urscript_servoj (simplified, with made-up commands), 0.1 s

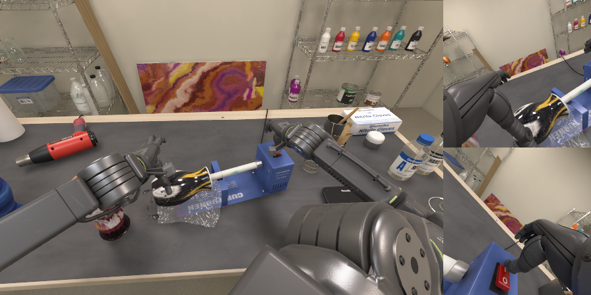R joints -47 42 52 124 26 -51 38, 347 -577 158, 31 -26 -91, 75 -52 41, 47, tips 13 13 104, 18 73 105, 3 73 105, -10 74 102, -23 75 92. L joints 80 1 -87 97 -142 54 -100, 446 -247 219, 0 -44 -90, -81 53 -26, 81, tips 13 31 89, 18 -110 89, 3 -111 91, -11 -111 87, -26 -104 71. Torso joints 690. Camera 108 -64 607, 49 -56 -67, -75 -66 0
right: servoj([-0.8272, 0.7393, 0.9131, 2.1720, 0.4593, -0.8831, 0.6629])
right: rq_move(107)
right: set_thumb([0.013, 0.013, 0.104])
right: set_index([0.018, 0.073, 0.105])
right: set_middle([0.003, 0.073, 0.105])
right: set_ring([-0.010, 0.074, 0.102])
right: set_little([-0.023, 0.075, 0.092])
left: servoj([1.3920, 0.0105, -1.5250, 1.6843, -2.4804, 0.9472, -1.7520])
left: rq_move(0)
left: set_thumb([0.013, 0.031, 0.089])
left: set_index([0.018, -0.110, 0.089])
left: set_middle([0.003, -0.111, 0.091])
left: set_ring([-0.011, -0.111, 0.087])
left: set_little([-0.026, -0.104, 0.071])
set_torso([0.690])

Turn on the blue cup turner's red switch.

right: servoj([-0.8293, 0.7339, 0.9141, 2.1738, 0.4576, -0.8794, 0.6606])
right: rq_move(46)
right: set_thumb([0.013, -0.006, 0.103])
right: set_index([0.017, 0.073, 0.105])
left: servoj([1.3929, 0.0100, -1.5246, 1.6850, -2.4799, 0.9485, -1.7516])
left: rq_move(1)
left: set_thumb([0.013, 0.031, 0.088])
left: set_index([0.017, -0.111, 0.089])
left: set_little([-0.026, -0.105, 0.071])
